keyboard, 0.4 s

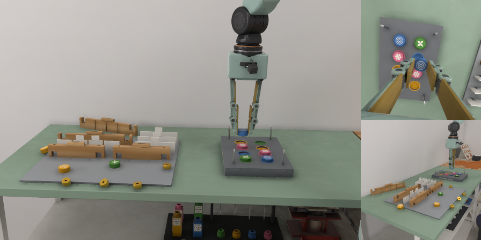R 208 401 1262, -2 100 -1, -100 -2 6, 34. Base. Camera 530, 0 29 96, 100 0 0

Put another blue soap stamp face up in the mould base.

> d6 f47 w1 x10
